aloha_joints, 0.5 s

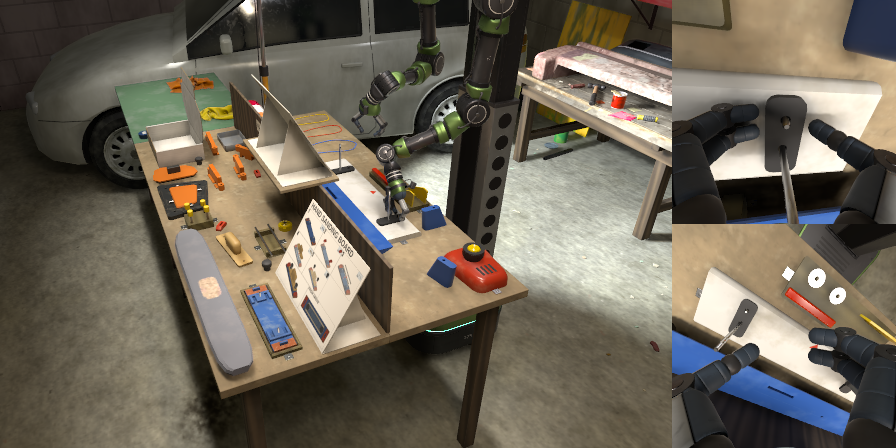R joints -31 -22 120 -39 -90 -102, 332 -152 182, 0 0 -100, -64 77 0, 48, tips 0 -33 130, 12 32 131, -12 32 131. L joints -19 -1 69 -44 -88 -61, 393 214 4, 0 13 -99, 0 99 13, 48, tips 0 33 129, 12 -32 131, -12 -32 131. Torso joints 838. Base. Camera 1313 1790 1154, -33 -77 -54, -92 40 -1
[-0.329, -0.025, 1.204, -0.773, -1.534, -1.067, 0.38, 0.000, 0.033, 0.129, 0.012, -0.032, 0.131, -0.012, -0.032, 0.131, -0.539, -0.383, 2.091, -0.687, -1.573, -1.776, 0.38, 0.000, -0.033, 0.130, 0.012, 0.032, 0.131, -0.012, 0.032, 0.131, 0.838, 0.000, 0.000, 0.000]

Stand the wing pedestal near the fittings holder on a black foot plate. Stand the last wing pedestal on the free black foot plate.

[-0.330, -0.116, 1.580, -0.787, -1.737, -1.266, 0.39, 0.000, 0.033, 0.129, 0.012, -0.033, 0.131, -0.012, -0.033, 0.131, -0.539, -0.383, 2.091, -0.687, -1.573, -1.777, 0.38, 0.000, -0.033, 0.129, 0.012, 0.032, 0.131, -0.012, 0.032, 0.130, 0.838, 0.000, 0.000, 0.000]
